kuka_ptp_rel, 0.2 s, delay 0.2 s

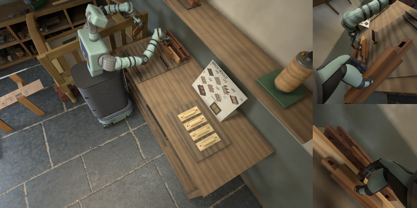R joints 76 15 -26 60 49 -97 65, 701 -61 104, 0 0 -100, 100 0 0, 36, tips 13 15 104, 18 63 106, 4 64 105. L joints 65 68 -35 105 116 -84 16, 534 199 183, 1 0 -100, -56 83 0, 16, tips 13 -24 104, 18 -52 105, 4 -52 105. Torso joints 192. Base. Camera -55 -1266 1388, 24 44 -87, 88 -47 0

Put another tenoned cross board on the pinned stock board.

R: PTP_REL {A1 -0.36, A2 0.21, A3 0.14, A4 0.72, A5 0.17, A6 -0.45, A7 0.16}
L: PTP_REL {A1 0.00, A2 -0.23, A3 -0.14, A4 -0.05, A5 -0.29, A6 0.10, A7 0.04}
L: GRIP(1.3)
